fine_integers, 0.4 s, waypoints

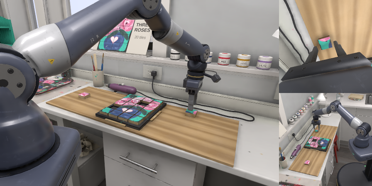R 445 -497 58, 0 -1 -100, -89 45 -1, 56. Base. Camera -275 -266 381, 94 0 -35, 0 -100 1
44484,-49684,5827,16406,-26782,136,5576,0,0,0

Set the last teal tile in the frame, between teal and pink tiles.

44504,-49642,3664,16527,-26771,103,5500,1,1,0
